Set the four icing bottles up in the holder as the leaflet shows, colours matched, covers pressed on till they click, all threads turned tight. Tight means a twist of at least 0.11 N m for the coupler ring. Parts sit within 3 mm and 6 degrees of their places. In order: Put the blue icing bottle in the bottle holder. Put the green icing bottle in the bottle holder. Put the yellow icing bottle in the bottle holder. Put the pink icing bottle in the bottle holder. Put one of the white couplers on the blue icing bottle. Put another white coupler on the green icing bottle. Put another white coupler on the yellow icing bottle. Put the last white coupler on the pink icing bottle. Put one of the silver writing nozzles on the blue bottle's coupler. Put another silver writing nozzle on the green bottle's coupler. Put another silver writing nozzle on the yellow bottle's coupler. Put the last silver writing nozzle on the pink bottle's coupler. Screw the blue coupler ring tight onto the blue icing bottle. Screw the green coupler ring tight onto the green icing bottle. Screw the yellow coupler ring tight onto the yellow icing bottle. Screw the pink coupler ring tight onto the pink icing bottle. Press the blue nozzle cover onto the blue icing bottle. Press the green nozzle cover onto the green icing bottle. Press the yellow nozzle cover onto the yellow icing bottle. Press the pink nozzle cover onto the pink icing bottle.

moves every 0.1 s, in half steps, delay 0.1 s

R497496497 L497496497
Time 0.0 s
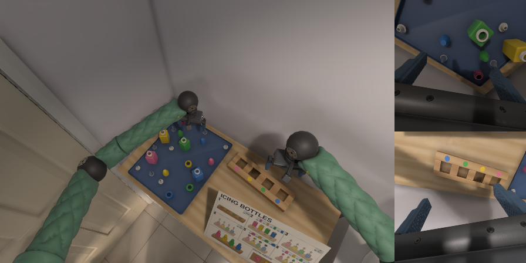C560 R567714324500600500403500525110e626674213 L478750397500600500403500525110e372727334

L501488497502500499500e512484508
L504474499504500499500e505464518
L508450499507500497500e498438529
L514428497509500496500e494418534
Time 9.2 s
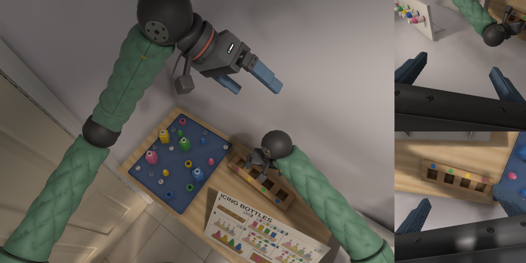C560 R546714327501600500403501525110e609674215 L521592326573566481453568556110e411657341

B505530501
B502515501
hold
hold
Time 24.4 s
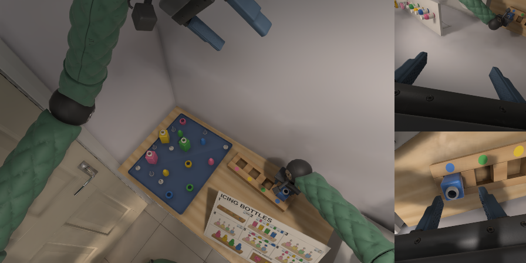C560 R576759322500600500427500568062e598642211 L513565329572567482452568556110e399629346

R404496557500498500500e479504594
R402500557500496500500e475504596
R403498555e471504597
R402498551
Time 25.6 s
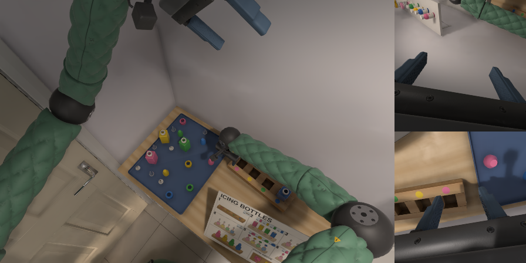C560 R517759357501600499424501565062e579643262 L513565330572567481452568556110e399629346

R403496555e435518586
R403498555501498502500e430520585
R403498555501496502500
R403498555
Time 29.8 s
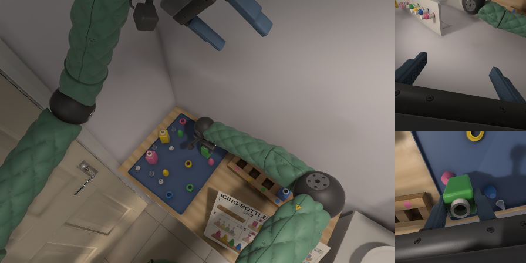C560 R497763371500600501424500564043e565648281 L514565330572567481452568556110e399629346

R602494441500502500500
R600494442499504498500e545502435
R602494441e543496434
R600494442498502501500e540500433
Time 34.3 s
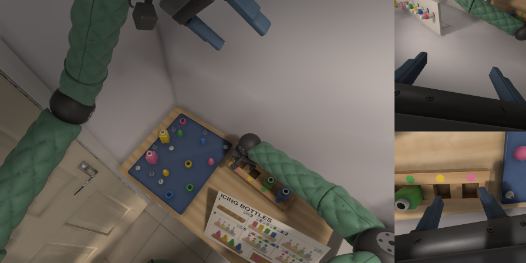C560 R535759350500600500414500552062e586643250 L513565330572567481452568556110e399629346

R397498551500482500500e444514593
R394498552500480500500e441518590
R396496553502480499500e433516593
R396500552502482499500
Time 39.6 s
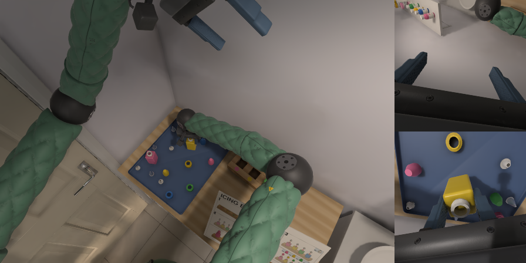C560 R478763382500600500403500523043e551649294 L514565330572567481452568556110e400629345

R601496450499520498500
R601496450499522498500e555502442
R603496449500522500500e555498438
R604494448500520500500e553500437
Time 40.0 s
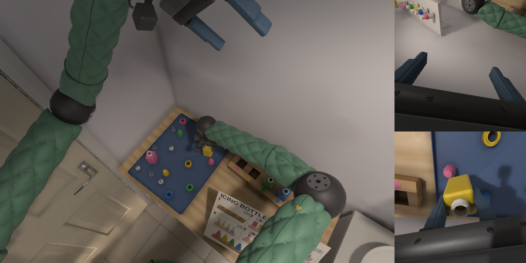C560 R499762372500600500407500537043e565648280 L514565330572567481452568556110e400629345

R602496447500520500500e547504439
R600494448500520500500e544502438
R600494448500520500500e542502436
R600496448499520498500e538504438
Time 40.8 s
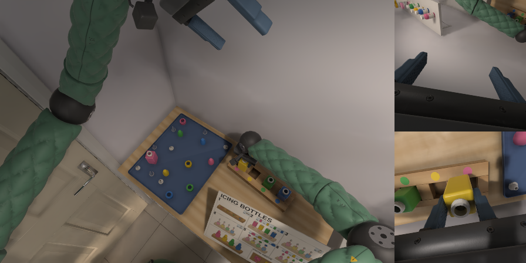C560 R541762352500600501424500565043e586644250 L514565329572567482452568556110e399628346

R552504473e507510484
R533516481
R515512490
hold
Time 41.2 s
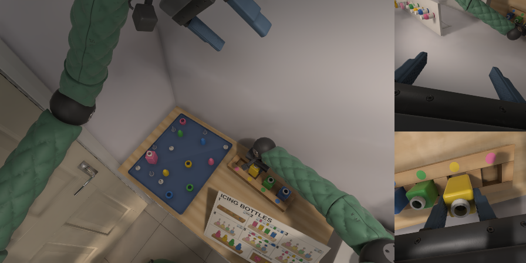C560 R553765346500600500427500568043e590645242 L513566329572567481452568556110e399629346

hold
hold
hold
hold
R497506497
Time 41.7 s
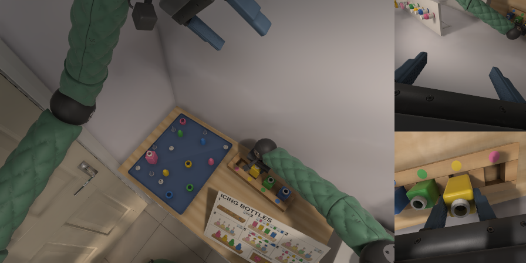C560 R553766346500600500427500568043e590645242 L513565330572567481452568556110e399629346

R495516498
R495522498
R497522499
R497522499
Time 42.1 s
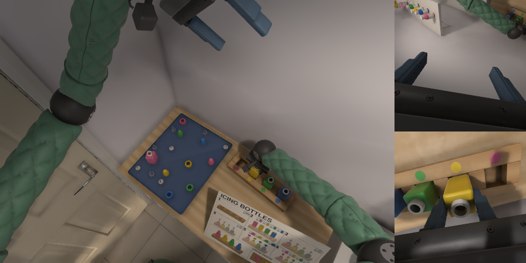C560 R553770346500600500427500568043e589648243 L514565330572567481452568556110e399629346

R497520499
R497516497
R499514496500500500515
R499506496
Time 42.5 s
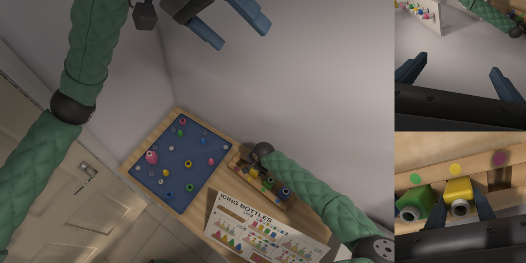C560 R553775346500600500427500568043e588650244 L513565330572567481452568556110e399629346

R497500499
hold
hold
hold
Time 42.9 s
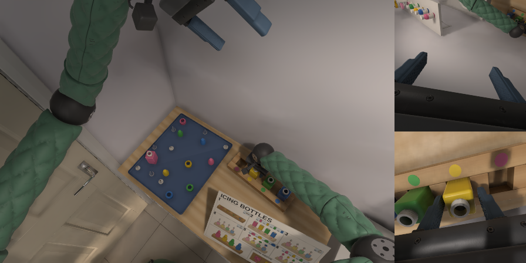C560 R553776346500600500427500568058e588650245 L513565330572567481452568556110e399629346

R499478496
R497456497
R491426499e502474499
R479412502500500500504e501470502
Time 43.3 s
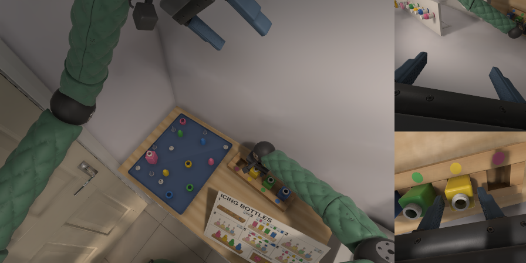C560 R553770346500600500427500568058e589649243 L514565330572567481452568556110e399629346

R452428508500494500500e491478525
R419462512500490500500
R396484519499486498500
R392494521499486498500
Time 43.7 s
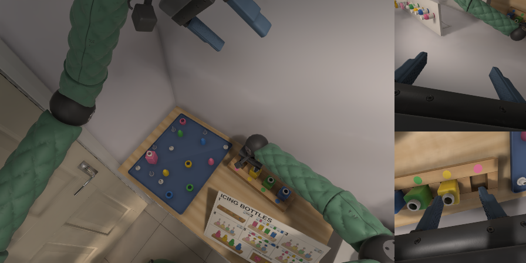C560 R541758348500600501424500565062e589643245 L513565329572567481452568556110e399629346

R391500519500486500500
R391498517500486500500e458512574
R388498516500486500500e453510578
R388498516500486500500e451512577
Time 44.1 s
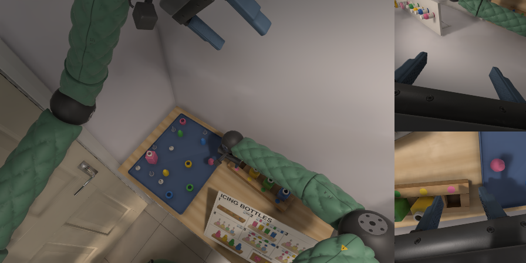C560 R519758353501600500418500557062e582644257 L514565330572567481452568556110e399629346

R388500516500486500500e448520576
R390496520500486500500e446516575
R390500520500486500500e443514574
R388498520501486502500e436516577
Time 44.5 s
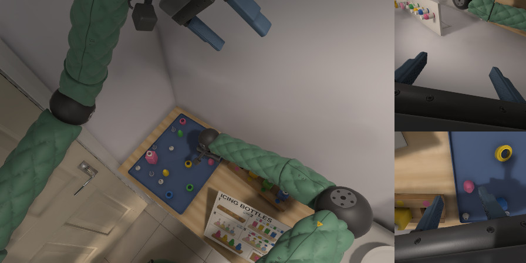C560 R496759356501600500412501548062e573645271 L513565330572567481452568556110e399629346

R388498520501486502500
R390498520500486500500
R389498518500486500500
R387498518500486500500e424522568
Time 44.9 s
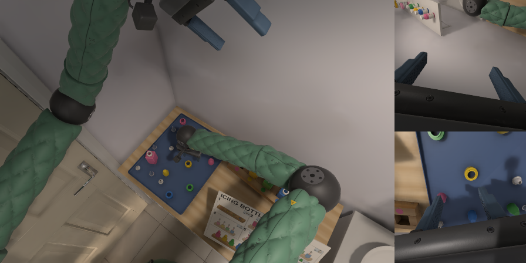C560 R474759361500600500408500539062e561646285 L513565330572567481452568556110e400629345

R389500518500486500500e422520565
R387500518500486500500e416518565
R391500517500486500500
R391498517502484499500
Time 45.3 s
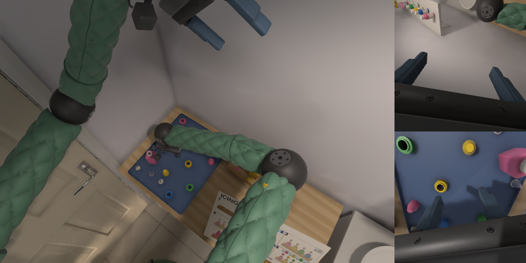C560 R448760366500600500404501528062e541649301 L513565330572567481452568556110e400629345

R395498517502482499500
R397500517501480502500
R411506515501486502500
R425512512
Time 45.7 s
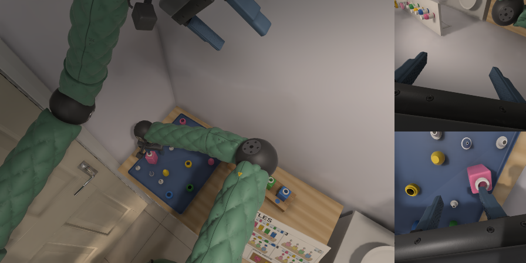C560 R430761369500600500401500517062e529651309 L513565330572567481452568556110e400629345

R451514506
R474514504
R489508500
hold
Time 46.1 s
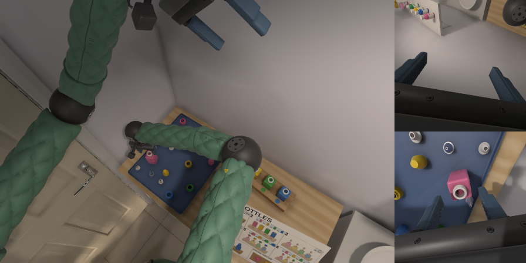C560 R421764371500600500401500516062e520655313 L513565330572567481452568556110e400629345

hold
hold
R499514498500502500500
R501530497499504498500
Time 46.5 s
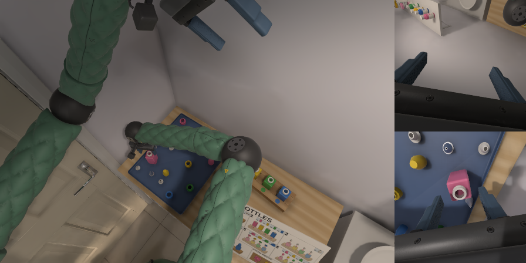C560 R421764371500600500401500516062e520655313 L514565329572567481452568556110e400629345

R501544497e482534503
R500548500e478534504
R497540499
R497528497
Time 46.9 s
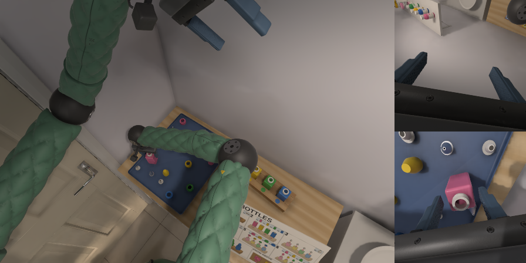C560 R422774371501600500402501518062e518659313 L513565330572567481452568556110e400629345

R497512497
hold
hold
R499498498500500500470
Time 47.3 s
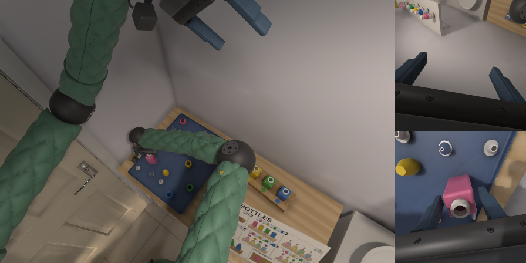C560 R422777371500600500402500518062e517662313 L513565330572567481452568556110e400629345

hold
hold
hold
hold
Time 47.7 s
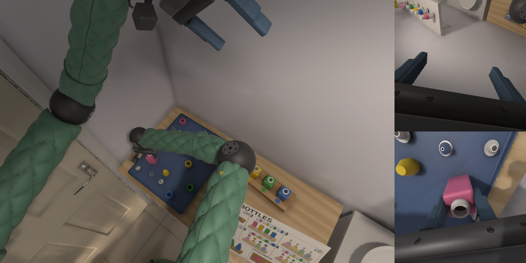C560 R422777371500600500402500518043e517662313 L513565330572567481452568556110e400629345

hold
R499488498
R501470497
R516448496
R538432494
R565436492500506500500
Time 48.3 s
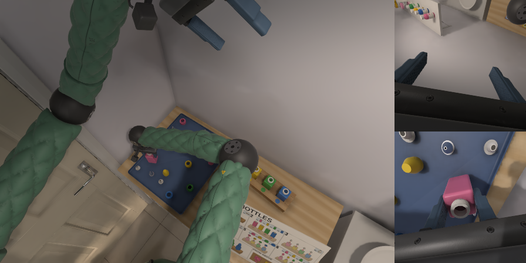C560 R423772371500600500402500518043e519659313 L513565330572567481452568556110e400629345

R584456491500514500500
R596480488500520500500
R603490490500520500500
R610494489500518500500e567498457
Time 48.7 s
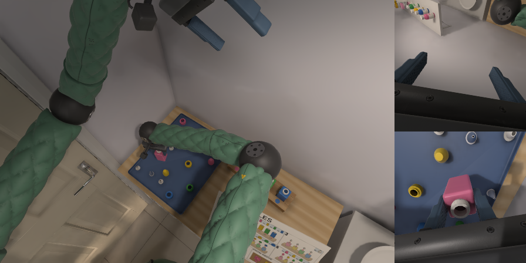C560 R442763369500600500404500528043e538652303 L514565329572567481452568556110e400629345

R606496486500516500500e562498456
R609496488499516498500e565496451
R608496486499516498500e560502451
R606494486500514500500e558502450
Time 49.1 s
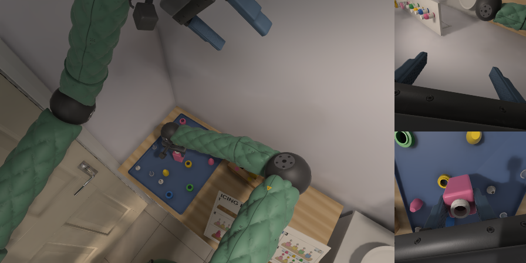C560 R465763367500600500408500539043e553649292 L513565330572567481452568556110e400629345

R606494486500514500500e552500452
R609496488500516500500
R608494490499516498500
R607496488499516498500
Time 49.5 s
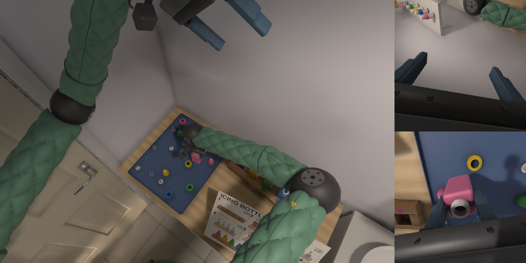C560 R486762364500600500412500547043e563648283 L514565329572567481452568556110e400629345

R609494488499516498500
R606494486500516500500e539502451
R607494488500516500500e534502455
R605496489500518500500e529504459
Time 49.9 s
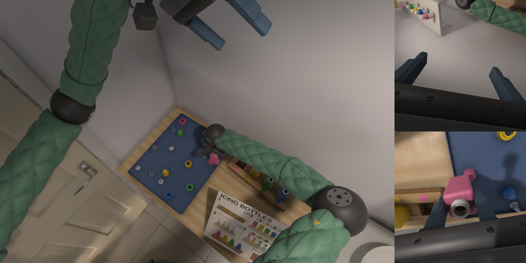C560 R508762362500600500418500557043e573647271 L514565330572567481452568556110e399629346

R601498489499522498500e524508463
R591498490501518497500e517510472
R575506490502510499500e513514478
R557510493
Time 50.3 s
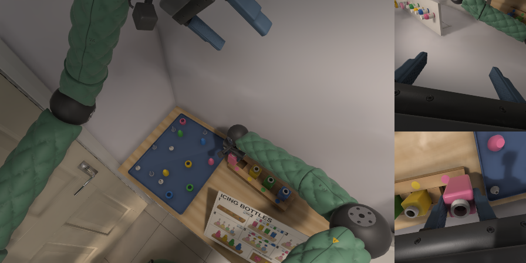C560 R530763360500600500426500568043e580646261 L514565330572567481452568556110e399629346

R536512494
R514506497
R503502497
hold
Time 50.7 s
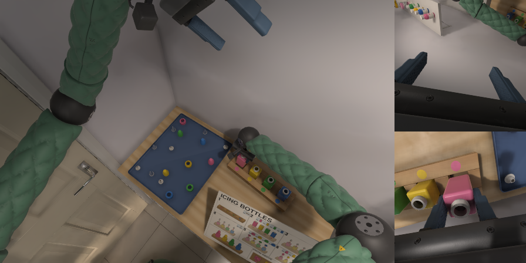C560 R539766360500600500427500569043e582647257 L514565330572567481452568556110e399629346

hold
hold
R497506499
R496516500
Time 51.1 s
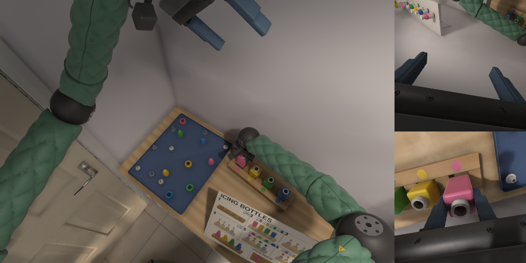C560 R539766359500600501427500569043e582648257 L513565330572567481452568556110e399629346

R495522498
R496522500
R497524499
R497522499
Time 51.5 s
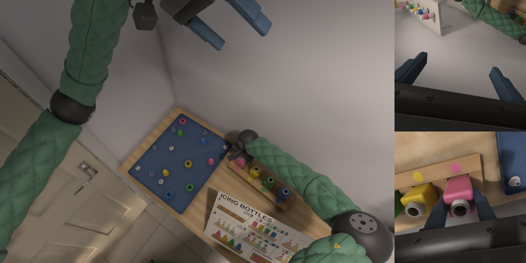C560 R539771360500600500427500569043e581650258 L514565330572567481452568556110e399629346

R497518497
R497514497500500500515
R497506497
R497500499
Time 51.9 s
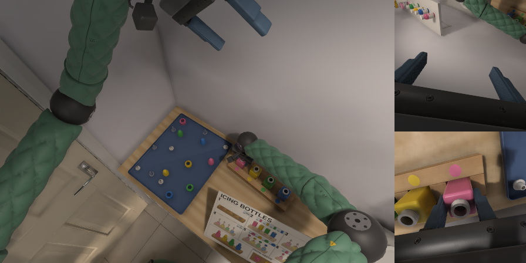C560 R539776360500600500427500569051e580653259 L513565330572567481452568556110e399629346

hold
hold
hold
R499476498
R497454499e497488508
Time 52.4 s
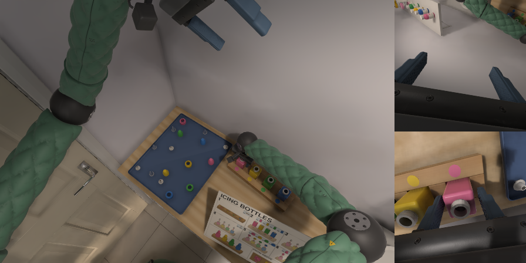C560 R538776360500600500427500569058e580653259 L513565330572567481452568556110e399629346

R493426505e498474507
R484410513e493468516
R465428542
R444462571
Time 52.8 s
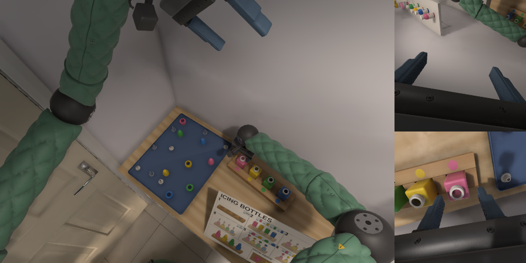C560 R537761362500600500427500569058e582646258 L514565330572567482452568556110e399629346

R432498589
R437516587499500498472
R447544572
R458568553
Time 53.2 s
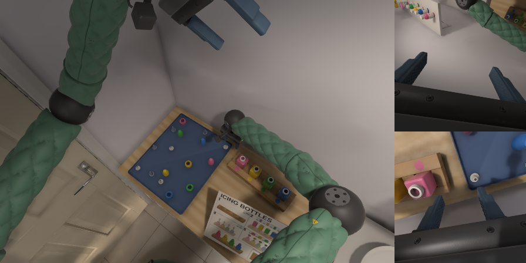C560 R524762380500600500427500569058e571648273 L513565330572567481452568556110e399629346

R474578527e444562554
R489568511e458554536
R498550501e470548522
R499530498e473536519
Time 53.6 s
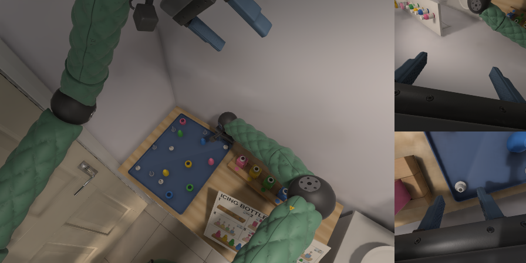C560 R520778386500600500427500569046e562657283 L514565329572567481452568556110e400629345

R497516497
hold
hold
hold
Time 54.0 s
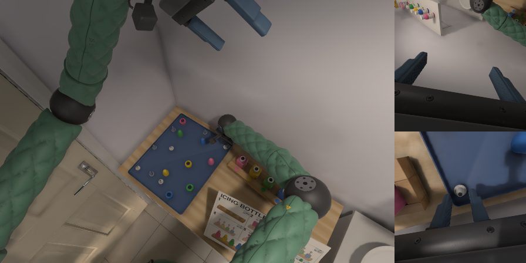C560 R520781386500600500427500569030e560660284 L513565330572567481452568556110e399629346

hold
hold
hold
hold
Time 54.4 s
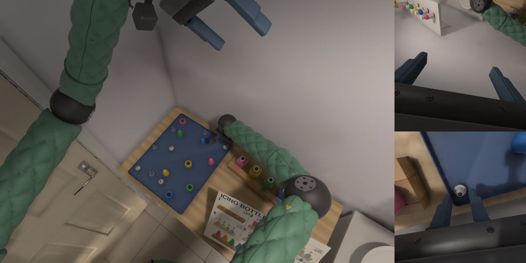C560 R520781386500600500427500569030e560660284 L514565330572567481452568556110e399629346

R499494498
hold
hold
R497496497
hold
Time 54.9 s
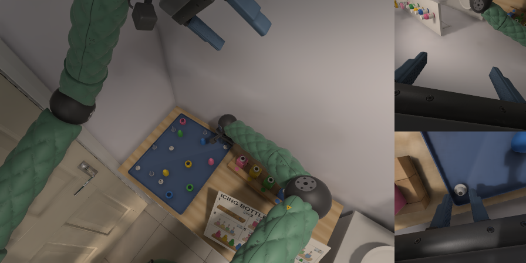C560 R520781386500600500427500569030e561659283 L513565330572567481452568556110e399629346

R497498499
R499510498
R499524498
R499528498
R498522501
